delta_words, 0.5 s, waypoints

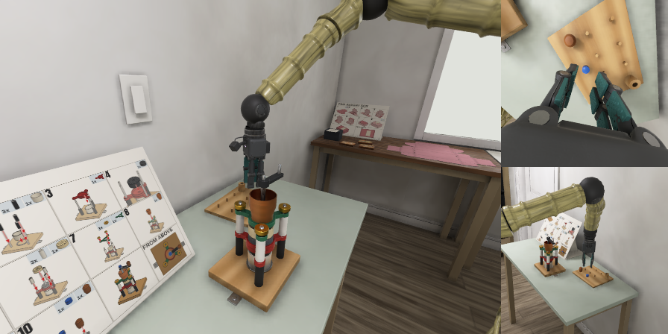R 18 308 701, 1 100 -1, -29 1 96, 33. Base. Camera 423, 1 35 94, 100 -3 0

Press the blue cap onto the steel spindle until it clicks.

R down 38 away 2 cw 1 B500500500
